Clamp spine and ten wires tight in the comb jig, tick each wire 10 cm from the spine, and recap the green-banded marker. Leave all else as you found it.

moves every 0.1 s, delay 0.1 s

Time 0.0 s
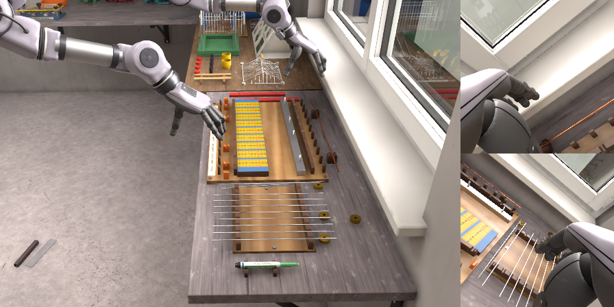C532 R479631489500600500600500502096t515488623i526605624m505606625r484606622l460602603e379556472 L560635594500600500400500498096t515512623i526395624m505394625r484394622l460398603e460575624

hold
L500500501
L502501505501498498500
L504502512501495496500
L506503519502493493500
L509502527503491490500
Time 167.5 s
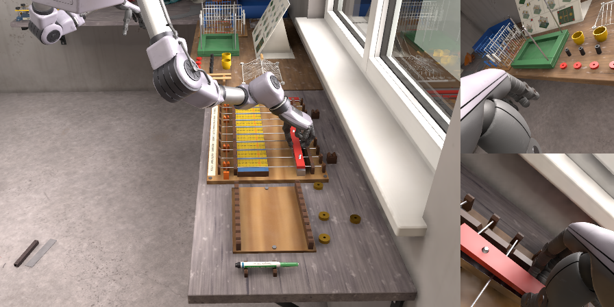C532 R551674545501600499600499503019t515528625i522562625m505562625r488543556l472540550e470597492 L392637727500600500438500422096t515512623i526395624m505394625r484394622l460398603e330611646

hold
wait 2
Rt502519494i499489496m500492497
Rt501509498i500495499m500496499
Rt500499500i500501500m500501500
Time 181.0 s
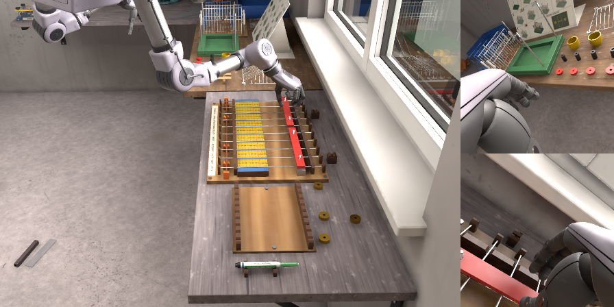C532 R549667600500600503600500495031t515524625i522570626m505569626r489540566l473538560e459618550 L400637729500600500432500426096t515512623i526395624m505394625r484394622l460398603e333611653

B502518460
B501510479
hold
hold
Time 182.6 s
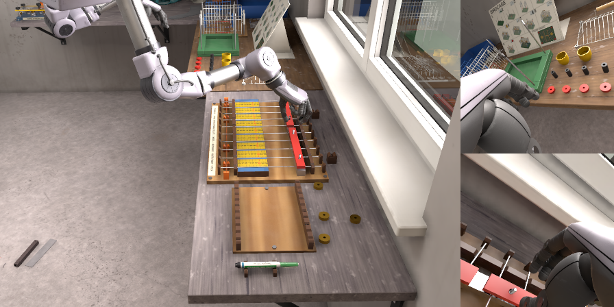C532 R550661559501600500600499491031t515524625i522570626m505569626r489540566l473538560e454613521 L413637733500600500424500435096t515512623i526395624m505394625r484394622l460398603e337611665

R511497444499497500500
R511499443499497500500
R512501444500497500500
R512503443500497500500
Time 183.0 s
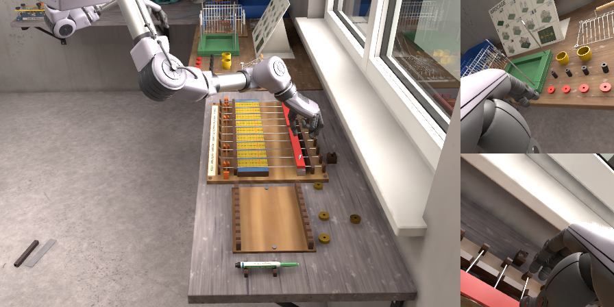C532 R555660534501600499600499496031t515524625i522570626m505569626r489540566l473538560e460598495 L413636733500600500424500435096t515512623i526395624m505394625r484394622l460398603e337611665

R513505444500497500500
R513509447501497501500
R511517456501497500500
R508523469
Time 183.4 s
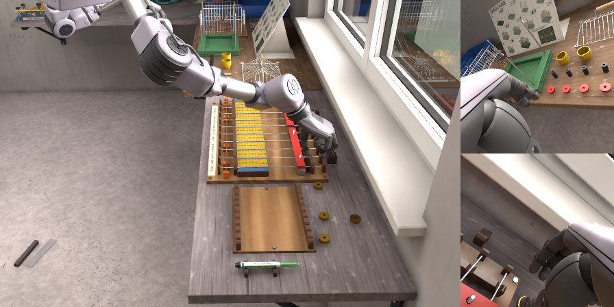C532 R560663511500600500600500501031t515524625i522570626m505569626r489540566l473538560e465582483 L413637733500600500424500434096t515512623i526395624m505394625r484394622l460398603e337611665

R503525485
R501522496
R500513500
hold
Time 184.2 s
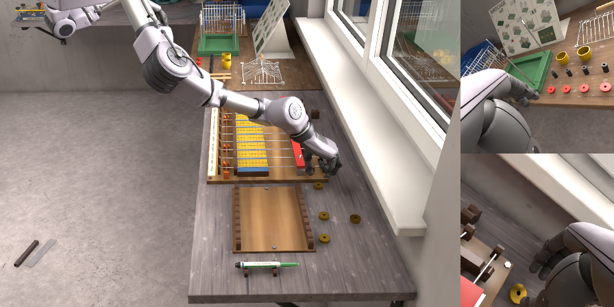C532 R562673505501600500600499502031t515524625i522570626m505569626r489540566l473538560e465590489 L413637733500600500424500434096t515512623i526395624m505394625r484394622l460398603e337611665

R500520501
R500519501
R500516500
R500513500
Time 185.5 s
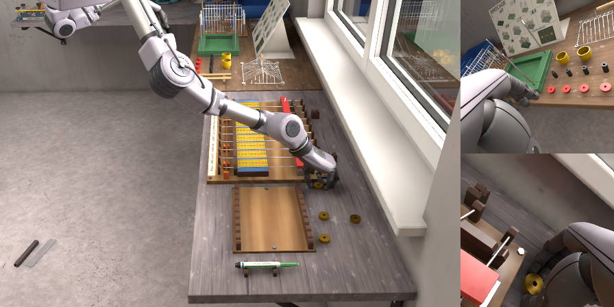C532 R562684505501600500600499502026t515526625i522568626m505567626r489540566l473538560e465598499 L413637733500600500424500434096t515512623i526395624m505394625r484394622l460398603e337611665

Rt500500499i500498499m500498499
Rt500507498i500497499m500497498r500500499l500500499
Rt501514496i500495498m500495497r500500497l500500497
Rt501518495i499493498m500493497
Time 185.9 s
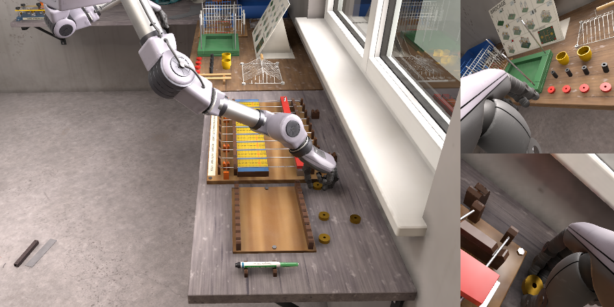C532 R562684505501600500600499502022t515527624i522564625m505564625r489540566l473538560e465598499 L413637733500600500424500434096t515512623i526395624m505394625r484394622l460398603e337611665

R500498500r500500497
R500489500i499492498m500492497r500500497l500500498
R500479499l500500498
R501468499t502515496r500500497l500500498
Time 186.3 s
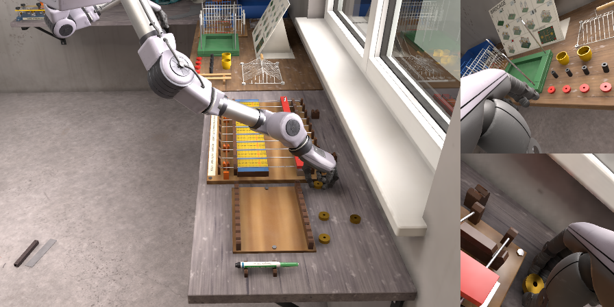C532 R562682505501600500600499502020t515529624i522564625m505564625r489540562l473538557e465597497 L413636733500600500424500434096t515512623i526395624m505394625r484394622l460398603e337611665

R500461502500498501500r500501497l500500498
R497463512500489501500
R493469524500479500500r500501497l500501498
R490482533500472500500
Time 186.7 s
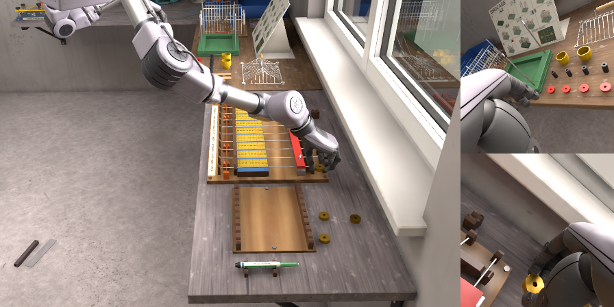C532 R561667507500600500600500508020t515529624i522564625m505564625r488541559l473538554e465584484 L413637733500600500424500435096t515512623i526395624m505394625r484394622l460398603e337611665

R489493538501467501500
R489499540501465501500r500501499l500501498
R490500539500466500500
R490500540500465500500
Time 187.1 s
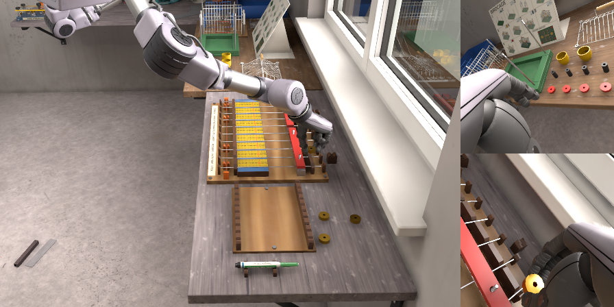C532 R557663522500600500586500551020t515529624i522564625m505564625r488541556l473539552e469578482 L413637733500600500424500434096t515512623i526395624m505394625r484394622l460398603e337611665

R489500540501465501500
R490499541501464501500
R490499541501464500500
R490499541501465500500
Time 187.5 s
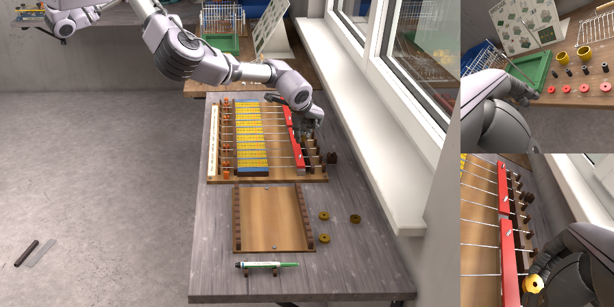C532 R552663538500600499549501587020t515529624i522564625m505564625r488542556l472540551e473583488 L413637733500600500424500434096t515512623i526395624m505394625r484394622l460398603e337611665

R489499541501465501500
R490499541500465501500
R490500540500466500500
R490500541500465500500
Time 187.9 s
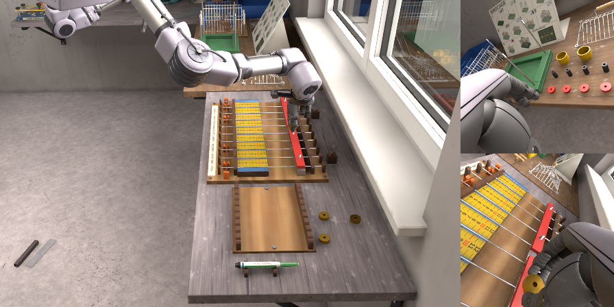C532 R547662556500600500499500600020t515529624i522564625m505564625r488542556l472540551e478593504 L413637733500600500424500434096t515512623i526395624m505394625r484394622l460398603e337611665

R490500539500466501500
R490500539500466501500
R490500539500466500500
R490500539499467500500
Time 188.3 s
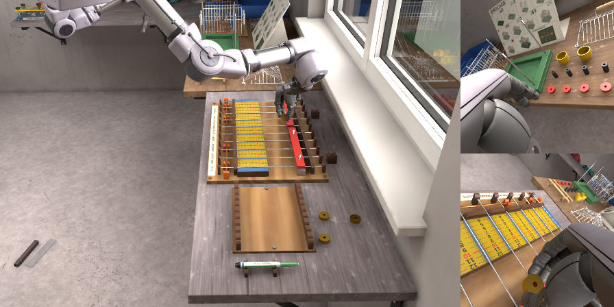C532 R543662573500600501449499586020t515529624i522564625m505564625r488542556l472540551e483599528 L413637733500600500424500434096t515512623i526395624m505394625r484394622l460398603e337611665

R490500539499468500500
R492499531499475500500
R494499521500482501500
R497500509499491501500
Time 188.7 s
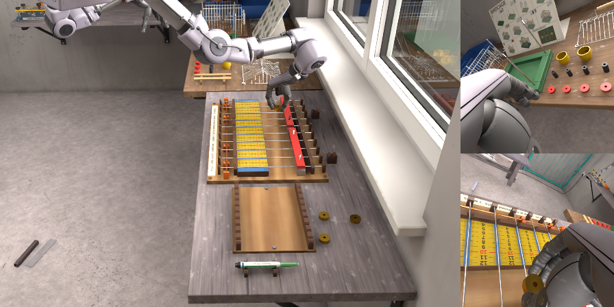C532 R538662588500600501417500555020t515529624i522564625m505564625r488542556l472540551e487598553 L413636733500600500424500434096t515512623i526395624m505394625r484394622l460398603e337611665

R499500503
hold
hold
B503499505
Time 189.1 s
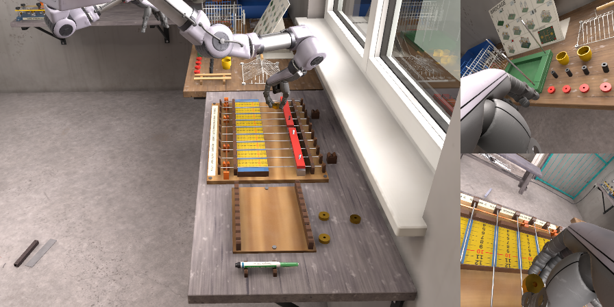C532 R538662591499600500412500548020t515529624i522564625m505564625r488542556l472540551e488596557 L413637733500600500424500434096t515512623i526395624m505394625r484394622l460398603e337611665

B513496520
B525494538
B533493549
R501499503 B534492551
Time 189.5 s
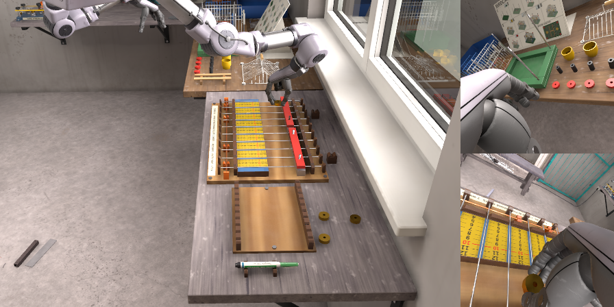C532 R541663601499600500410500543020t515529624i522564625m505564625r488542556l472540551e494596566 L409637736500600500428500430096t515512623i526395624m505394625r484394622l460398603e337611664

B529493543
B518496526
hold
hold
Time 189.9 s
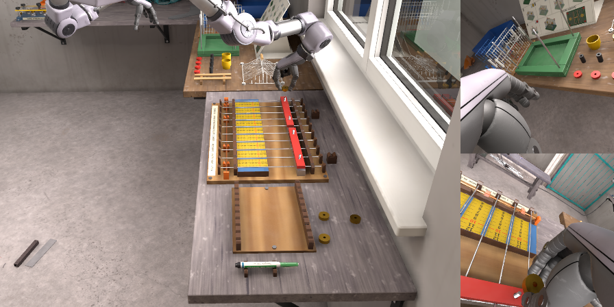C532 R549662628500600500405500532020t515529624i522564625m505564625r488542556l472540551e506596586 L401636745500600500437500422096t515512623i526395624m505394625r484394622l460398603e338611664

hold
hold
hold
hold
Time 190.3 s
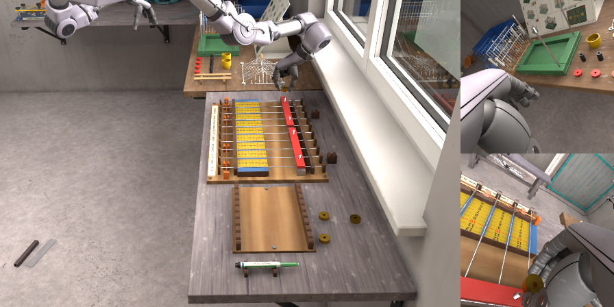C532 R548662627499600500405500532020t515529624i522564625m505564625r488542556l472540551e505596585 L400637745500600500437500422096t515512623i526395624m505394625r484394622l460398603e338611664

hold
R500506499
R500510497
R500508498
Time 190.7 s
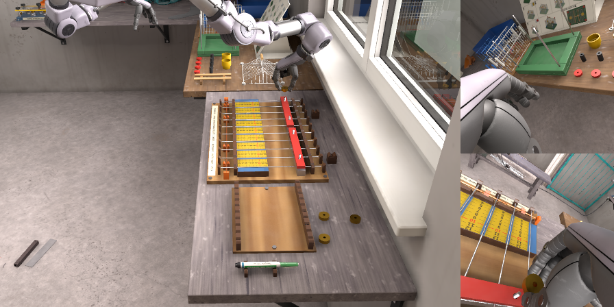C532 R548663627499600500405500532020t515529624i522564625m505564625r488542556l472540551e505596586 L400637745500600500437500422096t515512623i526395624m505394625r484394622l460398603e338611664

hold
hold
hold
hold
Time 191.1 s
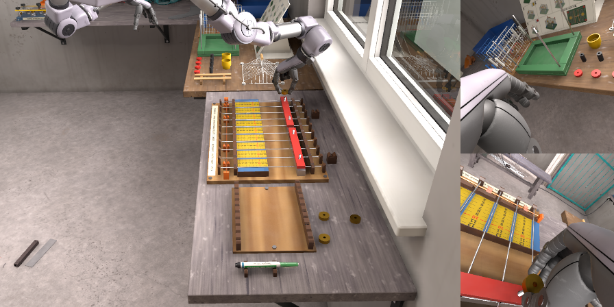C532 R548665626499600500405500532020t515529624i522564625m505564625r488542556l472540551e506596586 L400637745500600500437500422096t515512623i526395624m505394625r484394622l460398603e338611664

hold
R500501500
R501503500
R501505500
R501505501
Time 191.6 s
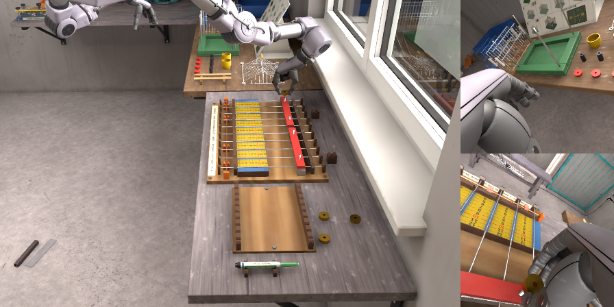C532 R549666626499600500405500532020t515529624i522564625m505564625r488542556l472540551e506595587 L400637745500600500437500422096t515512623i526395624m505394625r484394622l460398603e338611664

R500506501
R500506500
R500505499
R501505500
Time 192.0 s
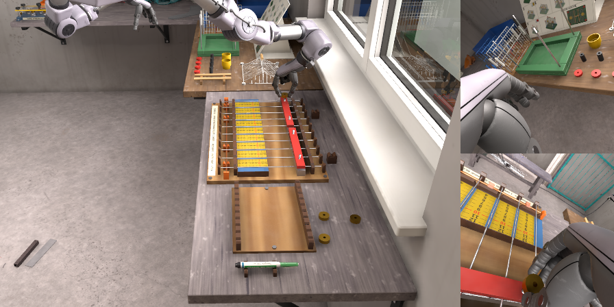C532 R548669626499600500405499532020t515529624i522564625m505564625r488542556l472540551e506594589 L400636745500600500437500422096t515512623i526395624m505394625r484394622l460398603e338611664

R501506501
R500505501
R500503500
R500501500t501515496m500494498r500501500l500501500
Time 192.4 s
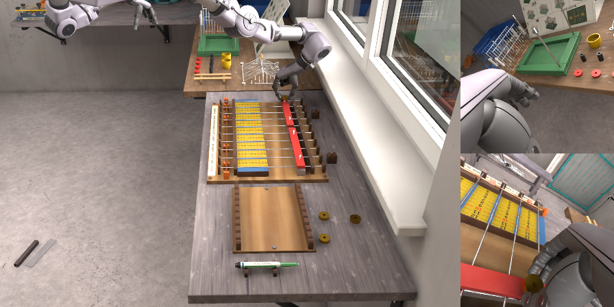C532 R549671626499600500405499532020t516529624i522564625m505563625r488542556l472540551e507592591 L400637745500600500437500422096t515512623i526395624m505394625r484394622l460398603e338611664

hold
hold
R500501500500503499500t500513496
R500502500500507499500t500511497i500494498m500495498
R500502500500516499500t500509498m500496499
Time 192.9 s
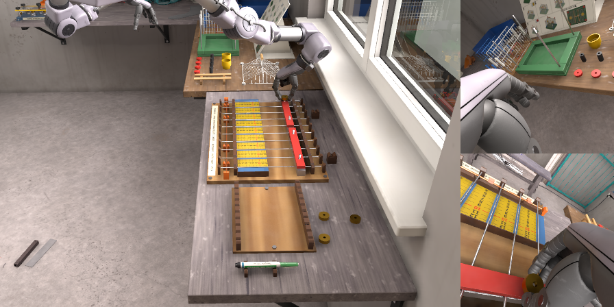C532 R549671626500600500406500535020t515529624i522564625m505563625r488543556l472541551e507593590 L400637745500600500437500422096t515512623i526395624m505394625r484394622l460398603e338611664

R500502500500527499500t501508498i500495498m500497499
R500502499501540499500
R500502499501550500500i500495499
R500501500501553500500t501510498i500493499m500495499
